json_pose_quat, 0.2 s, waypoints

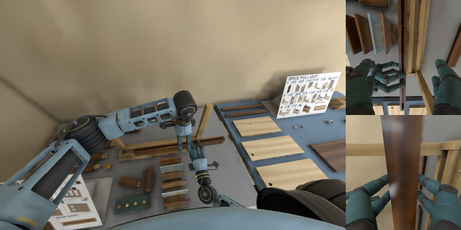R 379 -168 889, 100 -1 0, 0 0 -100, 42, tips 18 -28 131, 19 30 131, -19 30 131, -19 -28 131. L 386 -95 984, 2 -1 -100, 100 -2 2, 112, tips 19 66 131, 19 -66 131, -19 -66 131, -19 66 131. Base. Camera 129 -13 1467, 63 -10 -77, -16 -99 0
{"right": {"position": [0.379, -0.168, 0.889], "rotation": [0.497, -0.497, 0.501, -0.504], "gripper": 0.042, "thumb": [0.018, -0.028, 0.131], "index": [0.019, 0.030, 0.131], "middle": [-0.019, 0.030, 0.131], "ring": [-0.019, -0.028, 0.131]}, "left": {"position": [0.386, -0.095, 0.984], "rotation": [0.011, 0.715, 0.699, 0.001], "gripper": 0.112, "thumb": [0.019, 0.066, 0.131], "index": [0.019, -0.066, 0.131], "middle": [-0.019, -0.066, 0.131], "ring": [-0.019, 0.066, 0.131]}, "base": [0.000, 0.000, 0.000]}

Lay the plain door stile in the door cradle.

{"right": {"position": [0.380, -0.168, 0.890], "rotation": [0.498, -0.499, 0.498, -0.505], "gripper": 0.027, "thumb": [0.018, -0.003, 0.123], "index": [0.019, -0.013, 0.110], "middle": [-0.019, -0.012, 0.111], "ring": [-0.019, 0.012, 0.111]}, "left": {"position": [0.386, -0.095, 0.985], "rotation": [0.009, 0.716, 0.698, 0.000]}}
